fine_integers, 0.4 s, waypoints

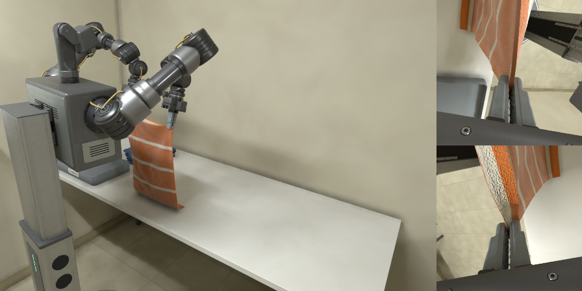R 395 -135 430, -32 -5 -95, 94 13 -32, 4. L 358 119 448, -32 -4 -95, -94 -14 32, 4. Base. Camera -431 -1150 850, 70 62 -36, 67 -74 4
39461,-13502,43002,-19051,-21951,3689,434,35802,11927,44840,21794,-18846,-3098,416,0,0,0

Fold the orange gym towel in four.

41169,-13296,43202,-19191,-22113,3373,0,37510,12133,44840,21977,-19000,-2865,625,-24,0,3
